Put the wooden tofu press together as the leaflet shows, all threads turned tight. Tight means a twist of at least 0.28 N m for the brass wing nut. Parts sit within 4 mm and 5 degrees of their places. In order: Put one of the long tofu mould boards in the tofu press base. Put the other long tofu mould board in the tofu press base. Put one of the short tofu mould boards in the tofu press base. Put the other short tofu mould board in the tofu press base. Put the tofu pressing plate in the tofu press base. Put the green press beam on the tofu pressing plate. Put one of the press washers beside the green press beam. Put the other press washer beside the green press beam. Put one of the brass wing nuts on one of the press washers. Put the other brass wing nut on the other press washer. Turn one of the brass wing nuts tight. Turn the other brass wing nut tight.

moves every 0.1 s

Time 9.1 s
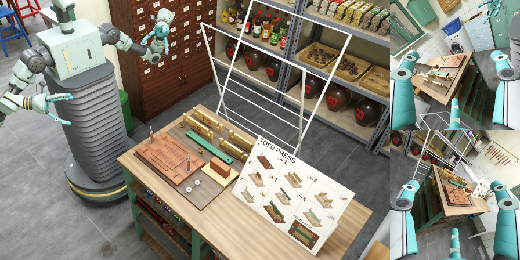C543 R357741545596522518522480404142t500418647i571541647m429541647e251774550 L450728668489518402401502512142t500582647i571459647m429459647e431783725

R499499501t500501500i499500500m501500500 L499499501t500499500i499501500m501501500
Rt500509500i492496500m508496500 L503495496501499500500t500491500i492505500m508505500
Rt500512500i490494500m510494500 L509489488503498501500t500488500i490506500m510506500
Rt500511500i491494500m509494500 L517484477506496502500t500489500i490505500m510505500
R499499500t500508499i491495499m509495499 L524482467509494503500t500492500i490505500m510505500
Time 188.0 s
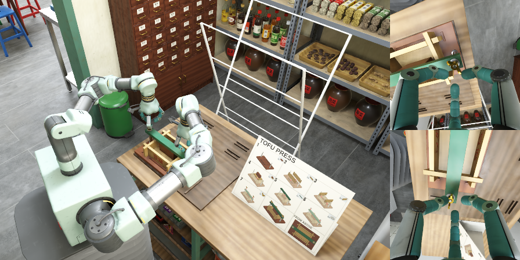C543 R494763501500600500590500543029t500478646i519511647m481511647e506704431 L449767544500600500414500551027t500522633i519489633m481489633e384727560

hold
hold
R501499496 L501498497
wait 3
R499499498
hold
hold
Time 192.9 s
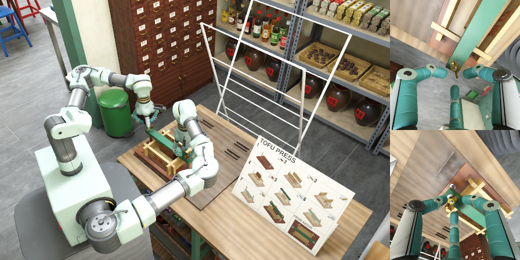C543 R492765496500600500411500545034t500475647i521512647m477512647e510716429 L445768543500600500537500407034t500525632i522488633m479487632e376713559

R503497499500427500500t500507498i491495497m509497497e499486500 L501497496500427500500t500495499i494503498m505503498
R503499500500427500500t500502500i498499500m503499500 L502498497500426500500t500497500i497501500m502502500
R502499500500426500500t500507497i491495496m508495496 L502498497500426500500t500495498i493504496m507504497
R502498499500426500500t500498501i503502501m498501501 L502499497500426500500t500501501i500500501m499500501
R502498498500426500500 L502499497500427500500t500501501i501499501m499499501
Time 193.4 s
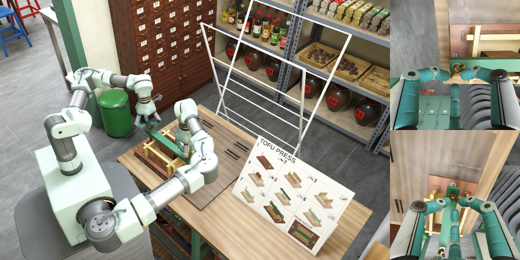C543 R493765497500600500411500454019t500482645i514508645m485509644e509709428 L445768542500600500597500476023t500520631i516491631m483490631e378716560

R503498498500427500500 L503499497501427500500
R503499499500427500500e498493500 L503498497501427500500
R503499499500427500500 L503498497500426500500
R502499499500426500500 L502498497500426500500
R502498499500426500500 L502499497500426500500
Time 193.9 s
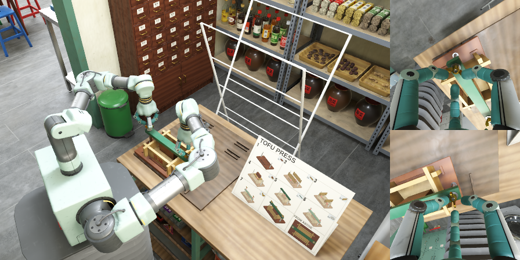C543 R495764497500600500507500400028t500478647i519511646m481511646e509705428 L447768542500600500561500579028t500522633i519489632m481489632e380720560

R502498499500426500500 L502499497500427500500
R503499499500427500500 L502499496500427500500
R503499499500427500500 L502498496500427500500
R503499499500426500500 L503498496500426500500
R503498499500426500500 L503498497500426500500
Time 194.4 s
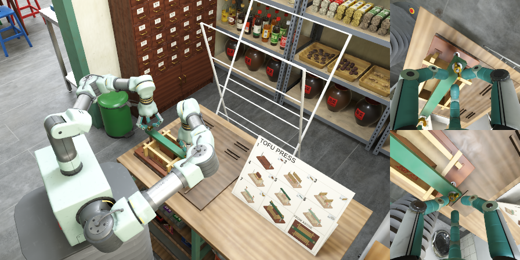C543 R496765497500600500590499457028t500478647i519511646m481511646e508700428 L448768541500600500461500592028t500522633i519489632m481489632e382725560

R503498499500426500500 L502499497500426500500
R502499499500427500500e498499502 L502499497500427500500
R502499499500427501500 L502499497500427500500
R502500498500427500500 L502500498500427500500
R501502498500430500500 L501503498500430500500
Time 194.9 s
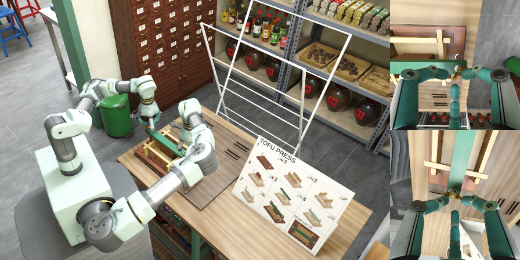C543 R497765497500600500582500557028t500478647i519511646m481511646e507698428 L449768540500600500401500512028t500522633i519489632m481489632e385731559

R500510498500449500500 L500510498500450500500
R499517498500476500500 L499517498501476500500
R498517496500514500500 L497516498501514500500
R498510494500544500500 L496510497501544500500
R497503493500563500500 L494502497500564500500
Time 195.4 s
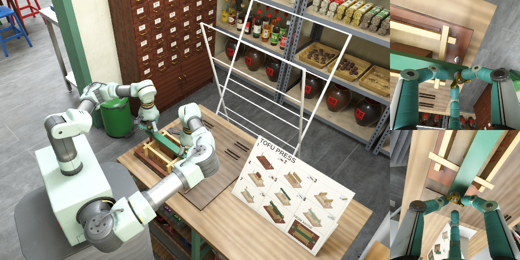C543 R497770497500600500574500567028t500478647i519511646m481511646e508700428 L449773540500600500400500498028t500522633i519489632m481489632e384736559

R495499493500570500500e504510498 L493499497500572500500
R494499494500572500500 L492498498500573500500
R494499495500573500500i498500500 L493499500500574500500
R494500496500573500500 L493499501500574500500
R493499498500573500500 L494499503500574500500m501500500
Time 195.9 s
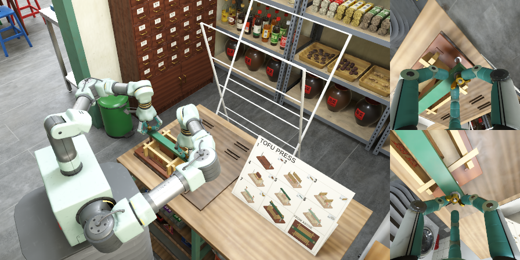C543 R495770495500600500596500472029t500478647i521511647m481511646e510704426 L446774540500600500448500585028t500522632i519489632m480489632e380729560

R493499499500573500500 L495498504500574500500t500501500
R493499500500573500500i497500499e500513504 L497498505500573500500
R493499502500573500500e499514505 L498498505501574500500
R494499503500573500500e498515507 L499499505501574500500
R495499504500573500500e497514508 L501499505501574500500
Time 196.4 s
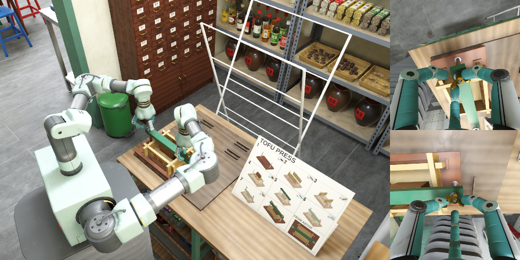C543 R492770496500600500514500401028t500478646i520511647m481511646e510708427 L444774543500600500558500582028t500522632i519489632m481489632e377724560

R497499504500573500500e497515508 L502499505500574500500t500501501
R498499505500573499500i497501499 L504498504500574500500
R499499505500573500500 L505498503500574500500
R501499505500573500500t500499500 L506498502500574500500
R502499504500573500500i497500500 L506499501501574500500
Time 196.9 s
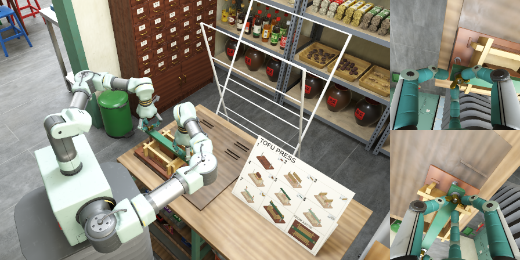C543 R492770499500600500422500438029t500478646i519512646m481511646e509713430 L446774545500600500599500490028t500522633i519489632m481489633e377720560

R504499504500573500500 L506499499501574500500
R504499503500573499500 L506499498501574500500
R505499502500573499500e497517504 L506499497500574500500
R506499501500573500500 L505499495500574500500
R506499499500573500500 L505498494500573500500
